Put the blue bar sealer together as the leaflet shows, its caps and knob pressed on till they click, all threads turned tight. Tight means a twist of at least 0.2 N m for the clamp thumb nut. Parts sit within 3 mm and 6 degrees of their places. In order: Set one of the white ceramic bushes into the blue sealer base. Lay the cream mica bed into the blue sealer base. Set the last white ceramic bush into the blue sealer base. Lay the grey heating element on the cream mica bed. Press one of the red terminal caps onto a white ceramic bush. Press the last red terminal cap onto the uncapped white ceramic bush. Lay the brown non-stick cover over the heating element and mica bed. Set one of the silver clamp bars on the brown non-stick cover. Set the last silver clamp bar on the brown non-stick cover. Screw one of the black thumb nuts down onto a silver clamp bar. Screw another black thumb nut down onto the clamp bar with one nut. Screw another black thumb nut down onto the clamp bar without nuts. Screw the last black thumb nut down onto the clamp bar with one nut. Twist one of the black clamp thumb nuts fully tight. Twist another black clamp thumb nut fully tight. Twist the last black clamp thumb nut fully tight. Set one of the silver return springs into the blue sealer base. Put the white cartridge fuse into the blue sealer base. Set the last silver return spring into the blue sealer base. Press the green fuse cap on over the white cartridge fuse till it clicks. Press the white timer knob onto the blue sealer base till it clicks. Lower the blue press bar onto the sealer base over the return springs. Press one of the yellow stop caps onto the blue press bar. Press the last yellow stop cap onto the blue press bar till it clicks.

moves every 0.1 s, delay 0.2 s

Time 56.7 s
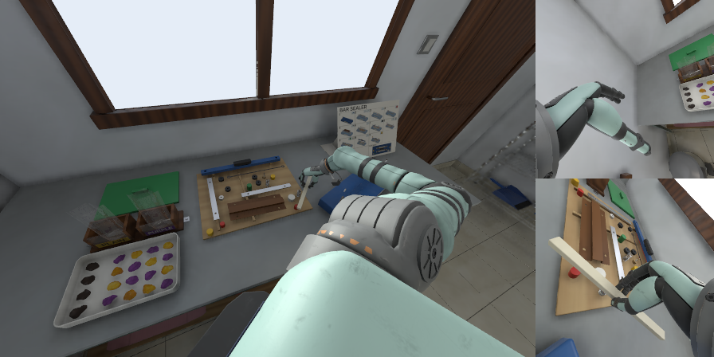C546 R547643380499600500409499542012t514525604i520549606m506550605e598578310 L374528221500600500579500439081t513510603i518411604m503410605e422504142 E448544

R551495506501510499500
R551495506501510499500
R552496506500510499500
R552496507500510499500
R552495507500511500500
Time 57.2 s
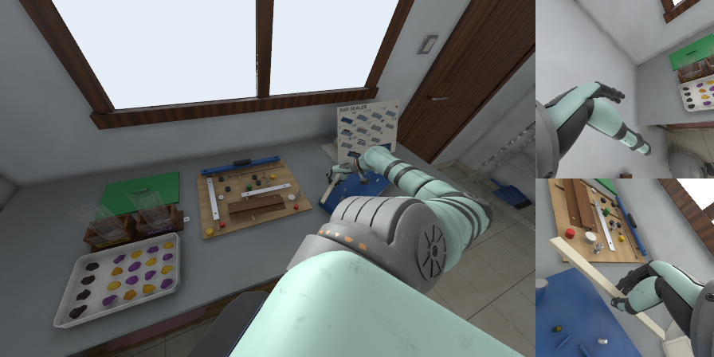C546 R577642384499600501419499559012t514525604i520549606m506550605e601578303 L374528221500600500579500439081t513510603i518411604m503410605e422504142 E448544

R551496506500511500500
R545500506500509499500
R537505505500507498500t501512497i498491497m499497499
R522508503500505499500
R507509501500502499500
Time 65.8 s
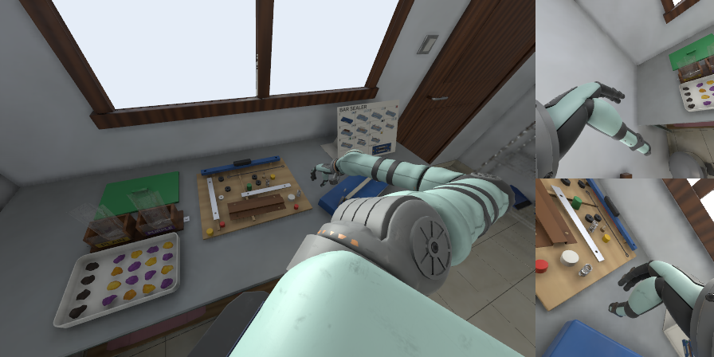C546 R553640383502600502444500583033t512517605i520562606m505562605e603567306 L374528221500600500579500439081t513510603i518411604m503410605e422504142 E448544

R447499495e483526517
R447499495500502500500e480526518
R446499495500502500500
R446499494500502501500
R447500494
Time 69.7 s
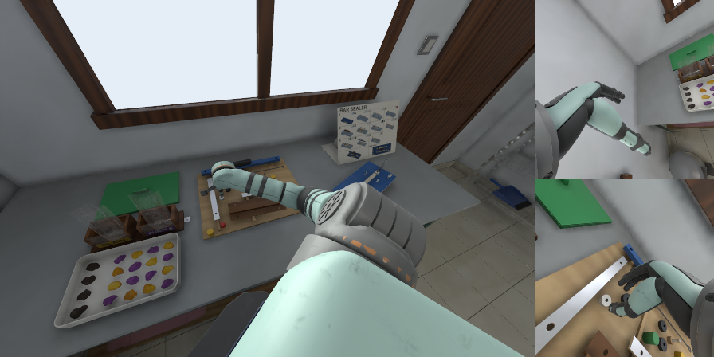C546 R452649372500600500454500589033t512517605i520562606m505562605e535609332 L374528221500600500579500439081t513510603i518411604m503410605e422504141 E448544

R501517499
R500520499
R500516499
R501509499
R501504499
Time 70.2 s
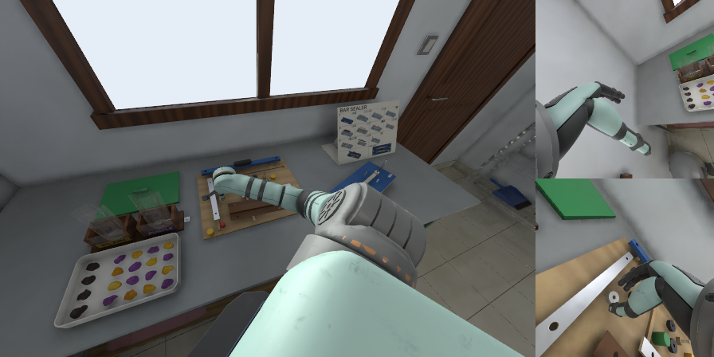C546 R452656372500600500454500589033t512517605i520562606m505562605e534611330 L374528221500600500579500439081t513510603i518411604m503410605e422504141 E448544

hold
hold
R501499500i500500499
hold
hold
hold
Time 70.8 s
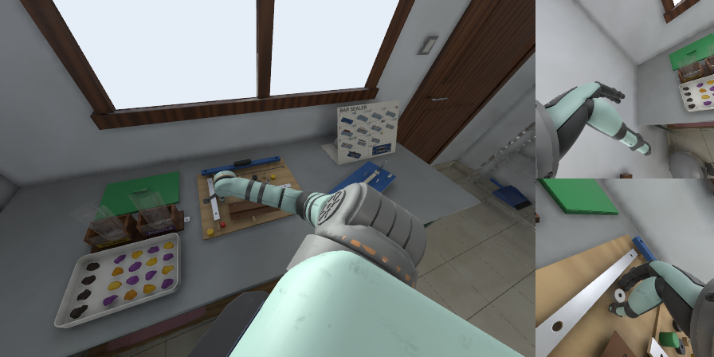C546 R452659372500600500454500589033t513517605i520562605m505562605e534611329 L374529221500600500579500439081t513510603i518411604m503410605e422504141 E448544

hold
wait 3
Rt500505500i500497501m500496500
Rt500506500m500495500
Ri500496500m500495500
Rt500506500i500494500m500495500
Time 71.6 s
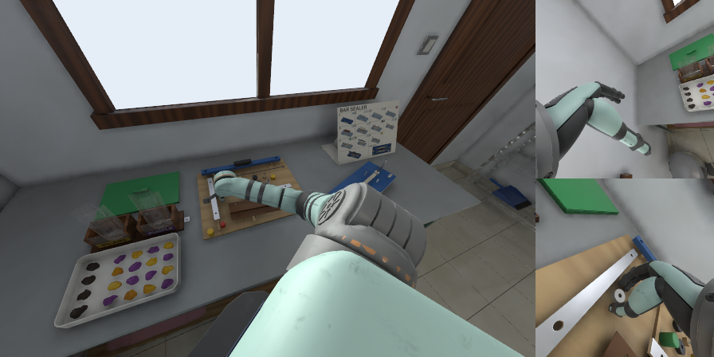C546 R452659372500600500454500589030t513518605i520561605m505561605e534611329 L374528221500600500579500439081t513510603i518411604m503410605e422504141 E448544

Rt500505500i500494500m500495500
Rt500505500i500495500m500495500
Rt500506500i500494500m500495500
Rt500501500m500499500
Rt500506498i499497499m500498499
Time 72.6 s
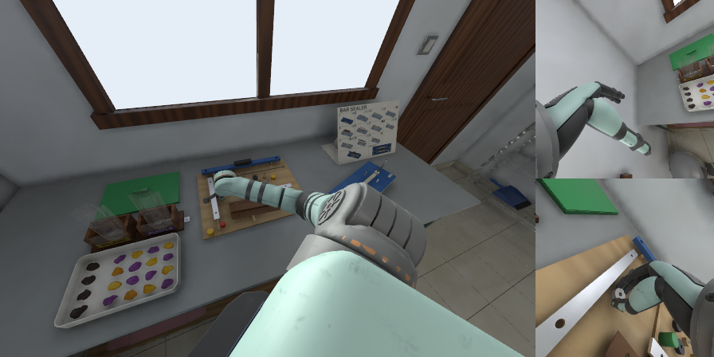C546 R452658372500600500454500589015t513525605i520553606m505553606e534611329 L374529221500600500579500439081t513510603i518411604m503410605e422504141 E448544

R526474498
R539481497500498500500e540489503
R548487497500497500500
R552489497500497500500
R552490497500497500500
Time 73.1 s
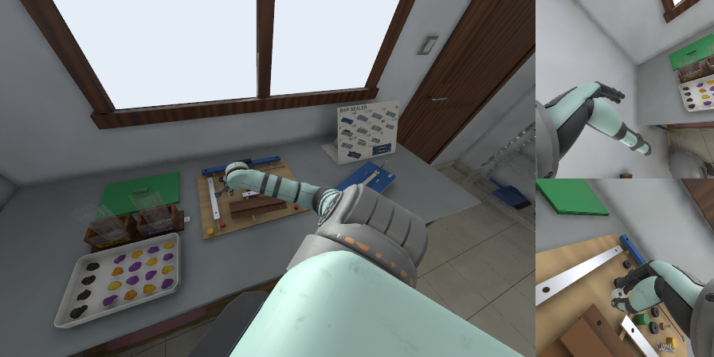C546 R466648371500600500452500588015t513525605i520553606m506553606e546608331 L374528221500600500579500439081t513510603i518411604m503410605e422504141 E448544

R551490496499497500500
R551490496499497500500
R551489497500497500500
R551489497500497499500
R551490496500497499500
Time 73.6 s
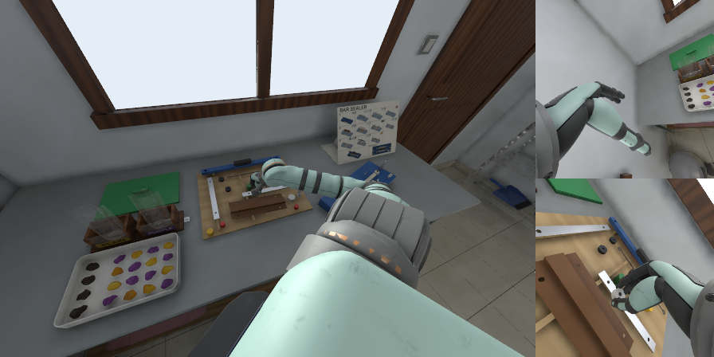C546 R494643370499600500447500585015t513525605i520553606m506553606e574595327 L374528221500600500579500439081t513510603i518411604m503410605e422504141 E448544

R551490496500497500500
R551489496500498500500
R551489497500498499500
R551490497500497499500
R551491496500497499500e521477467
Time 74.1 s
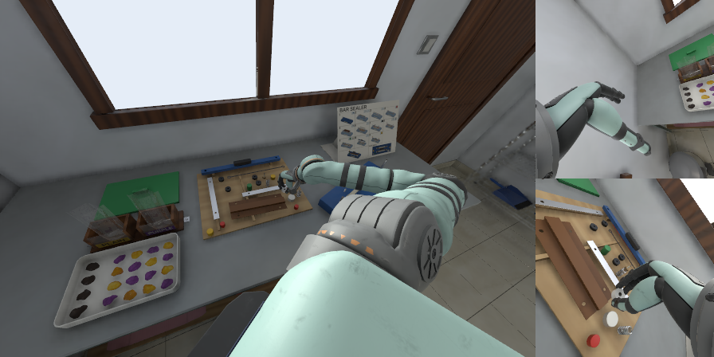C546 R522637368499600500442500582015t513525605i520553606m506553606e596576315 L374528221500600500579500439081t513510603i518411604m503410605e422504142 E448544

R551490496500498500500e517493461
R551490497500498500500e514502458
R551490497500497499500t501507498i499494498e509508461
R551490496500497499500e505513463
R550490496500497499500e501520465
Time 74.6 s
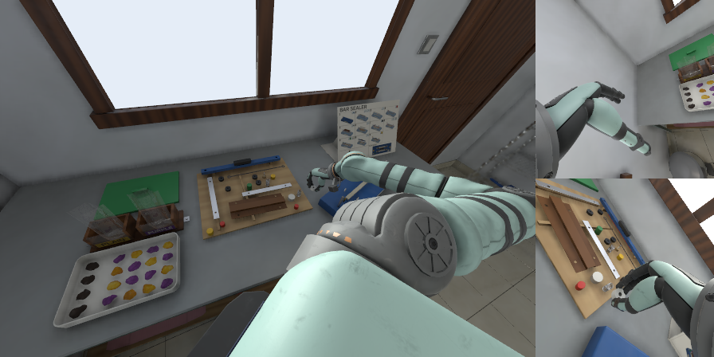C546 R550632367500600500438500579015t513525605i520553606m506553606e607566296 L374528221500600500579500439081t513510603i518411604m503410605e422504142 E448544

R550493496500497500500e496527472
R548501497500497500500e491534479
R541511497500497499500e487537488
R526523498e486533496
R511527500e489523500
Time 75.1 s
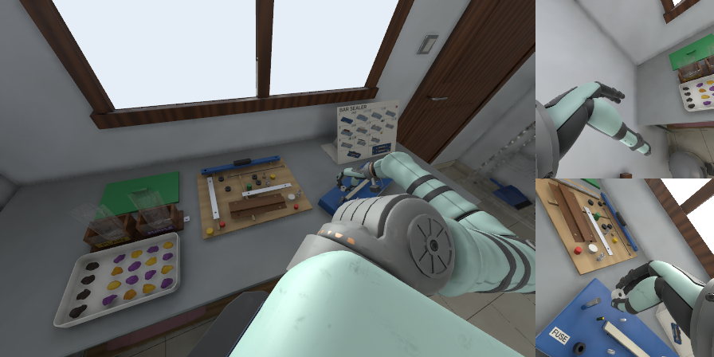C546 R578630365499600501434499575015t512525605i520552606m506552606e606578279 L374528221500600500579500439081t513510603i518411604m503410605e422504142 E448544

R503520500499500499500e493514502
R500510500
R498503500
R499500500
hold
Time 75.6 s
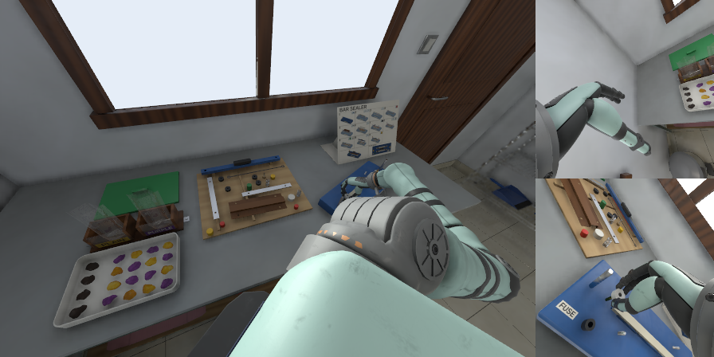C546 R583640365500600500433500574015t512525605i520552606m506552606e601590277 L374528221500600500579500439081t513510603i518411604m503410605e422504142 E448544

hold
hold
hold
R499499500
R498499500
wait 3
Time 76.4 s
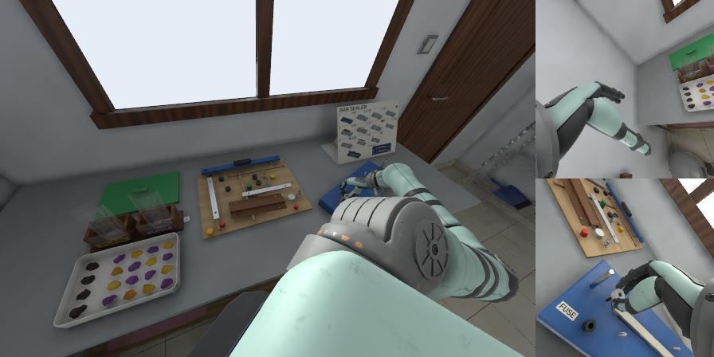C546 R583640365500600500433500574015t512525605i520552606m506552606e601590278 L374528221500600500579500439081t513510603i518411604m503410605e422504142 E448544

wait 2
R500502500
R500505501500499500500
R499507501
R499508500
R500509500
R500509500
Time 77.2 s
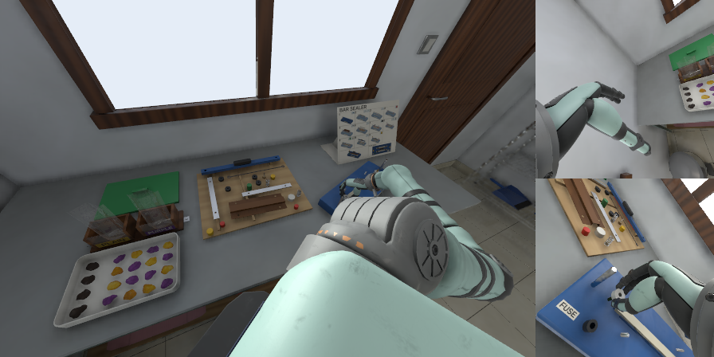C546 R583643365500600500432500574015t512525605i520552606m506552606e600591278 L374528221500600500579500439081t513510603i518411604m503410605e422504142 E448544

R499508500
R499506500
R500503500
hold
hold
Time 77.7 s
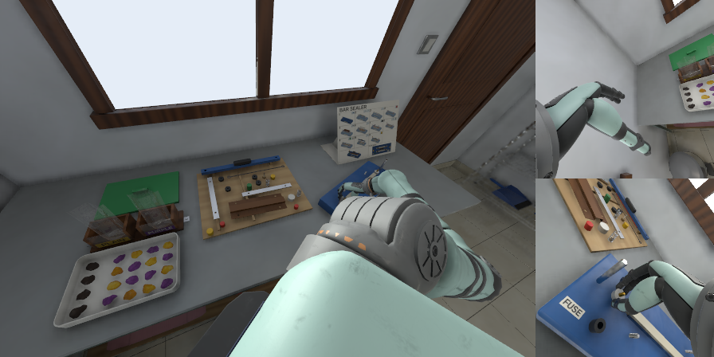C546 R583648365500600500432500574015t512524605i520552606m506552605e598594279 L374528221500600500579500439081t513510603i518411604m503410605e422504142 E448544

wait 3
Rt501504499i500498499m500498499
Rt500499500i500499500m500499500
Ri500501500m500501500
Rt500499500i500502500m500502500
Rt500498500i500503500m500503500
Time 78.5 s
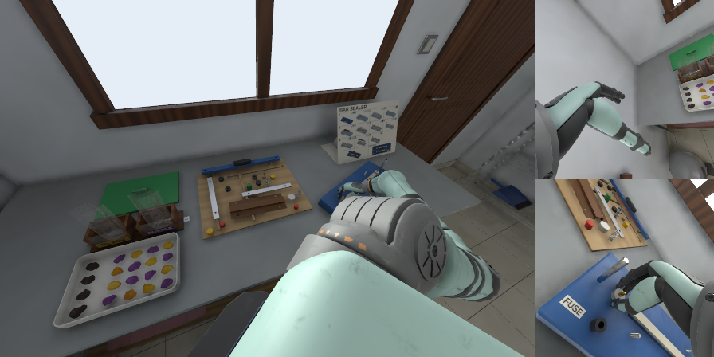C546 R583648365500600500432500574016t513524605i521552606m506552605e598594279 L374528221500600500579500439081t513510603i518411604m503410605e422504142 E448544

Rt500497500i500503500m500503500
Rt500492500i500509500m500508500
Rt500488500i500513500m500513500
Rt500485500i499517500m500517500
Rt500483500i499517500m500518500
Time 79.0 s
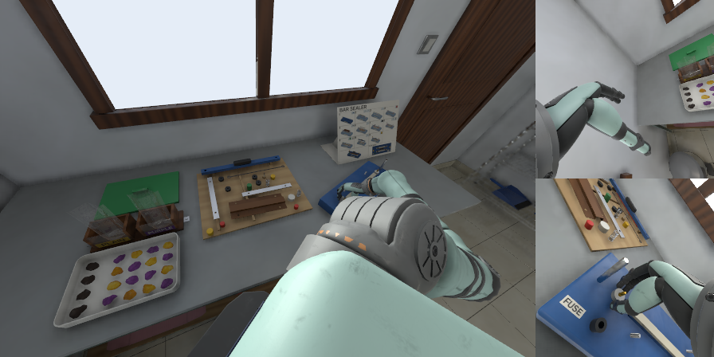C546 R583648365500600500432500574024t512520605i521557606m506556606e598594279 L374528221500600500579500439081t513510603i518411604m503410605e422504142 E448544

Rt500482499i500518499m500520499
Rt500483498i500517498m500520499
hold
R500498499t501489498m500506500
Rt501489497
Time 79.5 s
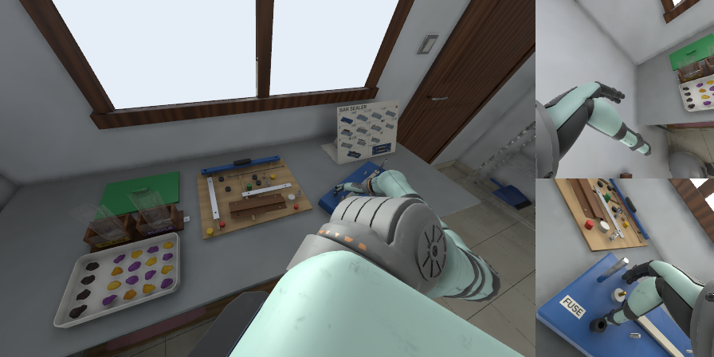C546 R583648366500600500432500574072t512499605i520583605m506584605e598594279 L374528221500600500579500439081t513510603i518411604m503410605e422504142 E448544

Rt502489496
Rt502488496
Rt503489496
Rt504492497
Rt505493498
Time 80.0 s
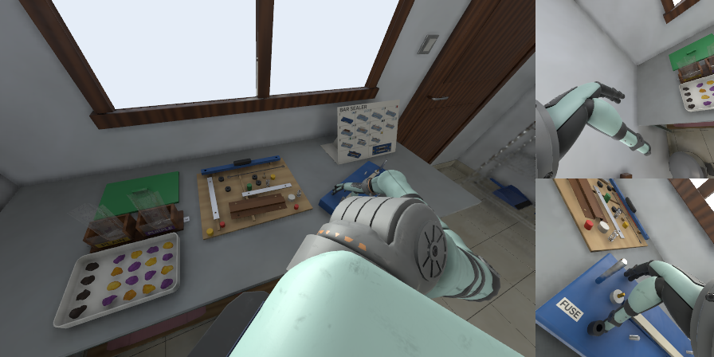C546 R583648365500600500432500574081t510491603i520589604m506590605e598594278 L374528221500600500579500439081t513510603i518411604m503410605e422504141 E448544

Rt506494498
Rt507495499
Rt507496499
Rt507497499
Rt507497499
Rt507498499
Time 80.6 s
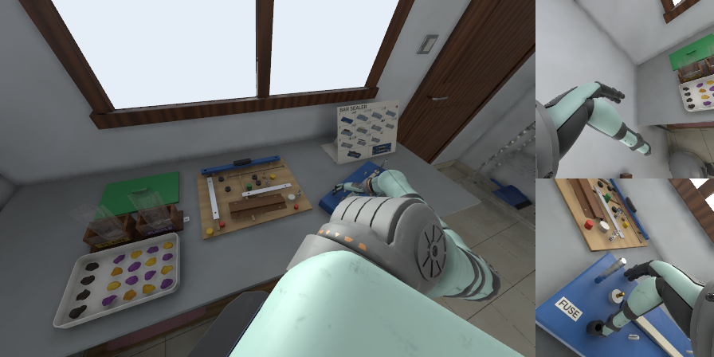C546 R583648365500600500432500573081t511487602i520589604m506590605e598594279 L374528221500600500579500439081t513510603i518411604m503410605e422504141 E448544

R499494498t507498500
R499488498
R497478500t507498500
R493466501500502500500
R484462506500503499500t499502501
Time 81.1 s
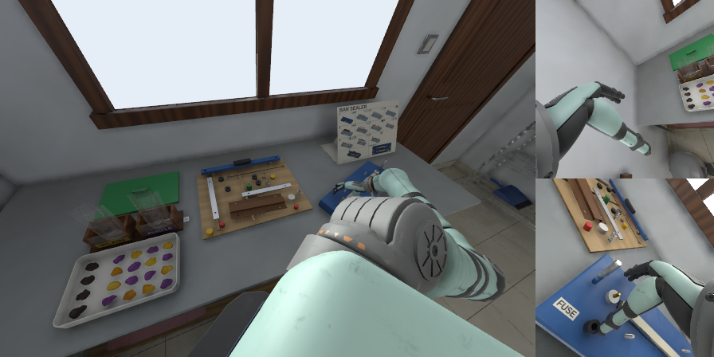C546 R583645365500600500432500573081t515487602i520589604m506590605e599593278 L374528221500600500579500439081t513510603i518411604m503410605e421504141 E448544

R471467513499503499500t495503501
R460478519498504499500e502491525
R455492522498505499500
R453501524498506499500
R452504523498506499500
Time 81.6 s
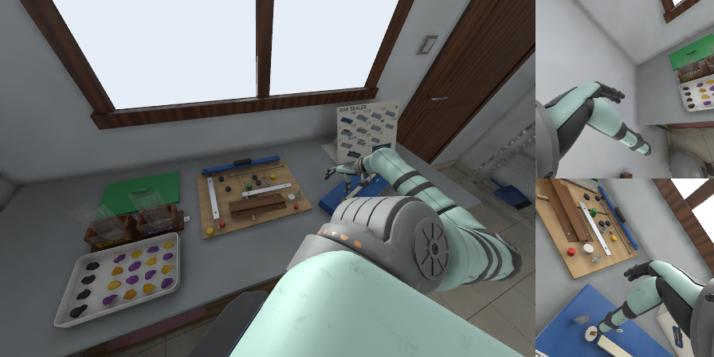C546 R568630372502600498437503577081t514489603i520589604m506590605e603584285 L374528221500600500579500439081t513510603i518411604m503410605e422504142 E448544

R452505522498505499500e484508539
R452505522498505499500e480509539
R452505523499506499500e477508540
R453505522498506499500e473507540
R453505522498506499500e470508538
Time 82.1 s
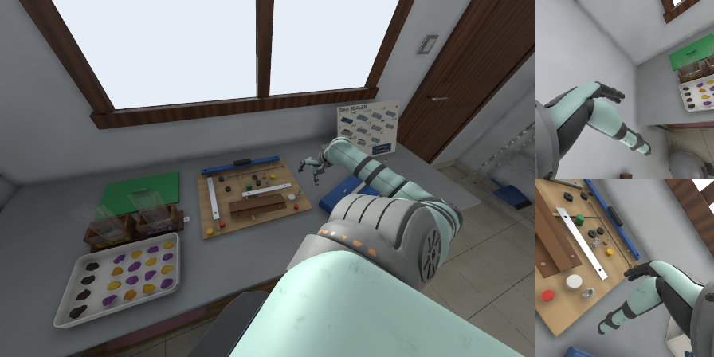C546 R542634385504600493446508584081t513489603i520589604m506590605e596587306 L374528221500600500579500439081t513510603i518411604m503410605e422504142 E448544

R453504522498506499500e466508536
R453505522498505499500e462509534
R453505522499505499500e458510531
R453505522499506499500e454510528
R452505521498506500500e450509525
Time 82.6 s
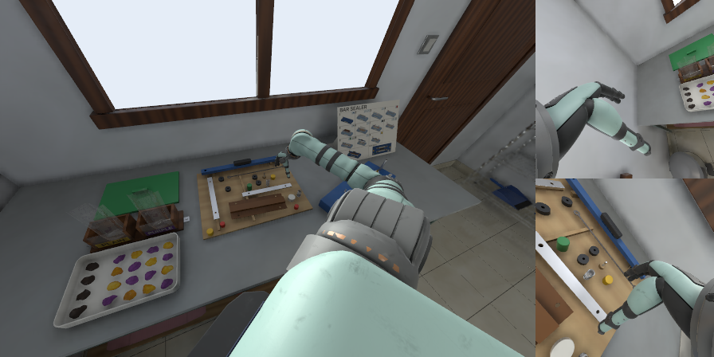C546 R516637397506599488456514589081t513489603i520589604m506590605e578591327 L374528221500600500579500439081t513510603i518411604m503410605e422504141 E448544

R457507518498505500500e452509519
R466512515499503500500
R477513509499502500500
R491511502
R499508499
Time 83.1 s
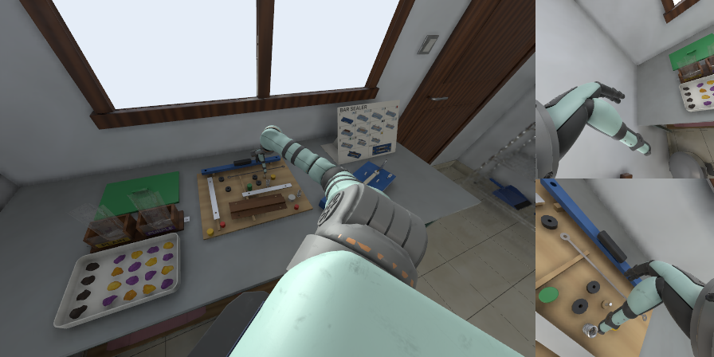C546 R494643408507598484464518592081t513489603i520589604m506590605e552595339 L374528221500600500579500439081t513510603i518411604m503410605e422504141 E448544

R501504499
hold
hold
hold
hold
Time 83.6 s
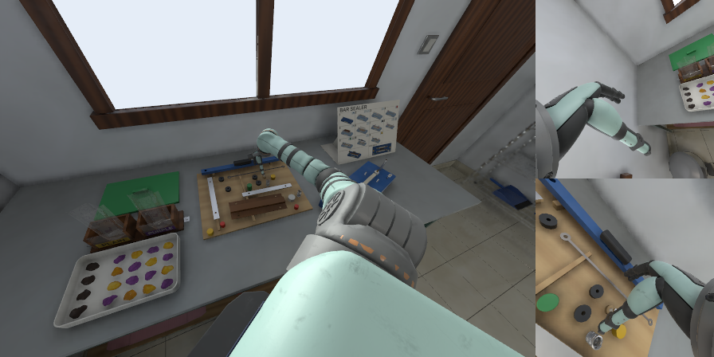C546 R492646408507598484465518592081t513489603i520589604m506590605e548597340 L374528221500600500579500439081t513510603i518411604m503410605e422504141 E448544

R501499498
R502499498
R502498498
hold
hold
hold
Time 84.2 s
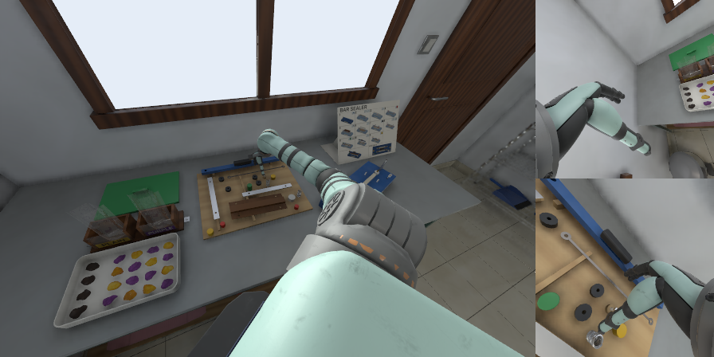C546 R493646408507598483465518592081t513489603i520589604m506590605e549597339 L374528221500600500579500439081t513510603i518411604m503410605e422504141 E448544

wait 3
Rm500499500
Ri498500500m499487500
Ri495500500m498460488
Ri494500500m499453471
Ri495500500m500462460
Rm501482467
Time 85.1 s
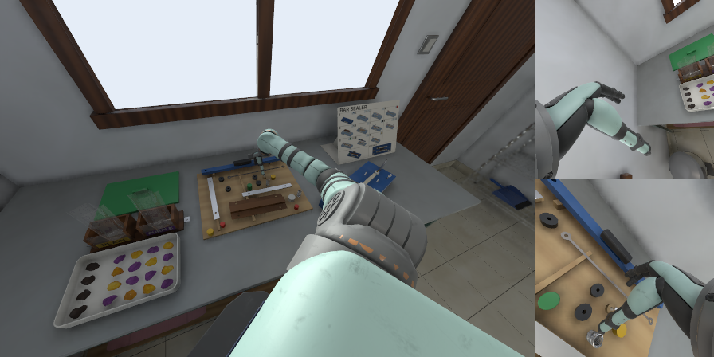C546 R493646408507598483465518592075t513489603i517589604m504564601e549597339 L374528221500600500579500439081t513510603i518411604m503410605e422504141 E448544

hold
hold
hold
R500499501502500501500t499505501i499495501
R500500502504500502500t499509500i499490499
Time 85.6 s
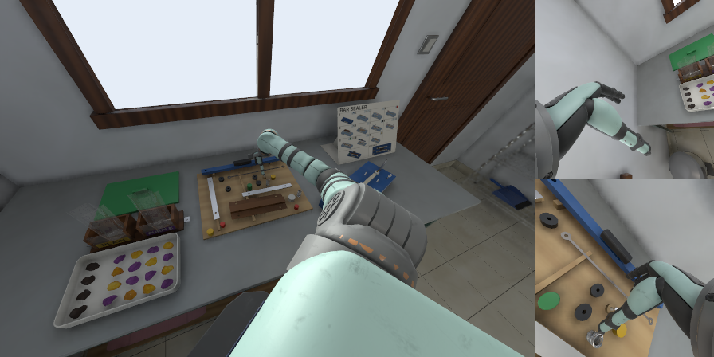C546 R493646408507598483465518592061t513489603i513589604m505536563e549597339 L374528221500600500579500439081t513510603i518411604m503410605e422504141 E448544

R499502504507500504500t500512496i500489497
R498504507511501505500t500513489i500488489
R498506510513501506500t500512487i500489488
R497506511514500507500t500511490i500490490
R498505509513500506500t501511495i501490496
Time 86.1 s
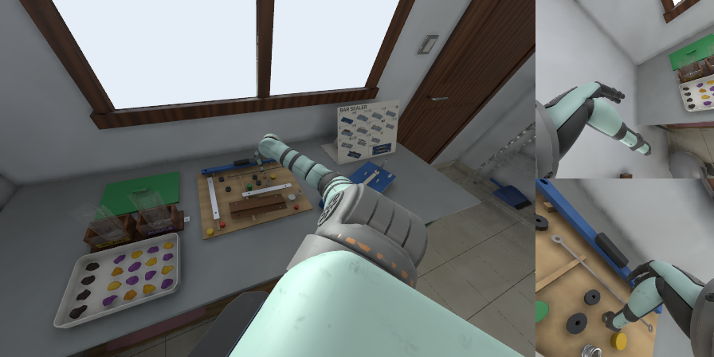C546 R491648411500600497465503594038t513504598i513573599m505536563e550599337 L374528221500600500579500439081t513510603i518411604m503410605e422504141 E448544

R498504506511500505500t501511498i501490499
R499502503507500503500t501511499i501488500
R500501501t501509500i501495500
R501500500501500501500t501506500i501495500
Ri501497500
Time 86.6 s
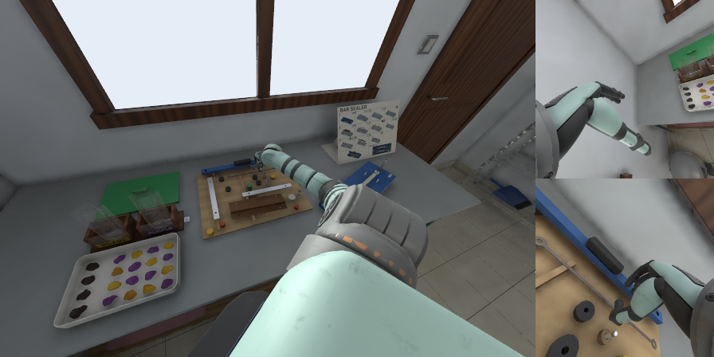C546 R490651416491599515465483592015t514520591i514558592m505536563e551603333 L374528221500600500579500439081t513510603i518411604m503410605e422504141 E448544

R500499499t499497499i500495498
Rt500504497i502488495m501500498
Rt500501500i500499500m501500500
Rt501504499i501496499m500501500
Rt500500501i499505502
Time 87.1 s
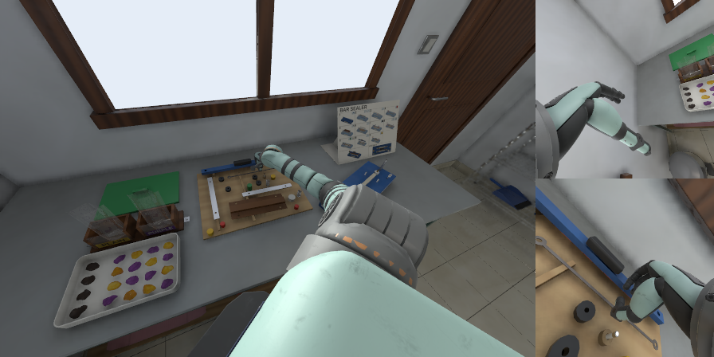C546 R490652416491598515465482592006t514524590i516549589m505536561e551604333 L374528221500600500579500439081t513510603i518411604m503410605e422504141 E448544

hold
hold
hold
R501504499
R501510499
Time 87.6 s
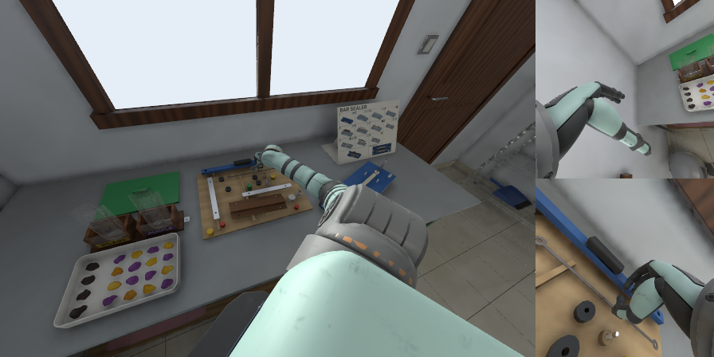C546 R490652416491598515465482592007t515526590i515553591m505537562e551604333 L374528221500600500579500439081t513510603i518411604m503410605e422504141 E448544

R501516500
R501520500
R501516499
R500509499
R500504499
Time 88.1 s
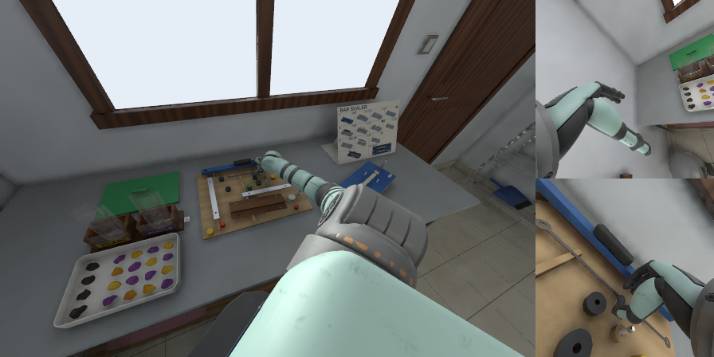C546 R490660416491598515465482592007t514525590i515553591m505537562e549606332 L374528221500600500579500439081t513510603i518411604m503410605e422504141 E448544

hold
hold
R501498499t500503500i500498500
Rt500505500i500496500
hold
Ri500496500
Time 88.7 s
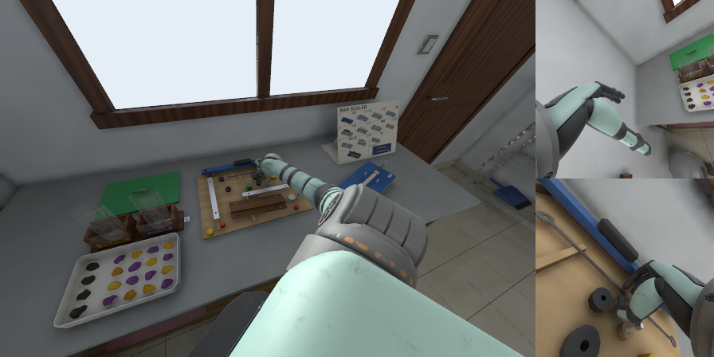C546 R490662416491598515465482592006t514527590i515552591m505537562e548606332 L374528221500600500579500439081t513510603i518411604m503410605e422504141 E448544

Rt500502500i500496500
Rt500502500i500496500
Rt500503500i500495500
Rt500503500i501495500
Rt500501500i500501500
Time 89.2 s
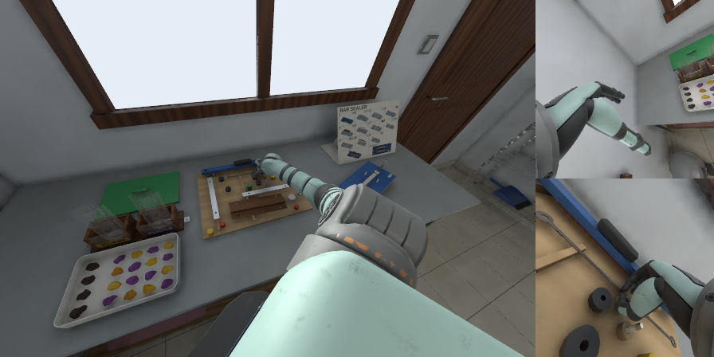C546 R490662416491598515465482592000t515531590i515547592m505537562e548606332 L374528221500600500579500439081t513510603i518411604m503410605e422504141 E448544

Rt500501499i500498499
R500498499t501503498i501497498m500500497
R500493499i501496498
R501486499i501496498
R506475497499500499500t500503499m500500497
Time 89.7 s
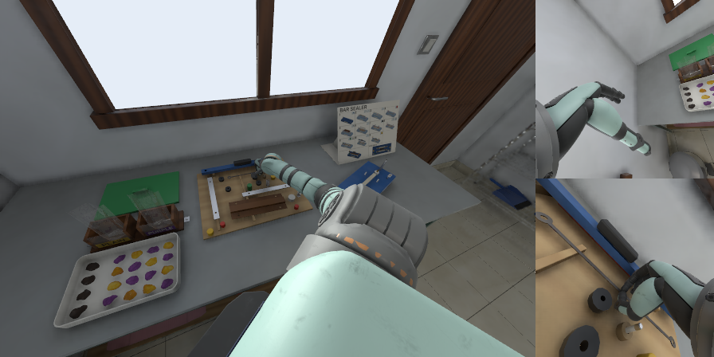C546 R490661416491598515465482592000t515533590i516545592m505537561e548606332 L374528221500600500579500439081t513510603i518411604m503410605e422504141 E448544

R513467495499499499500
R526470490499497500500m500500497
R539478485498496499500
R545484483498496499500m500500498
R547489483498495499500
